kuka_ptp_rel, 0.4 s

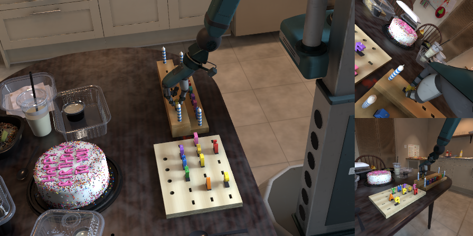R joints -90 46 110 -14 0, 47 559 84, 0 0 -100, 0 100 0, 0, tips 15 36 125, 16 58 126, 6 43 72. Torso joints 664. Base. Camera -1167 701 1016, 77 -9 -63, -16 -99 -6

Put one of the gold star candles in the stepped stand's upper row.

PTP_REL {A1 -0.01, A2 0.43, A3 -0.23, A4 -0.19, A5 0.01}
GRIP(0.1)
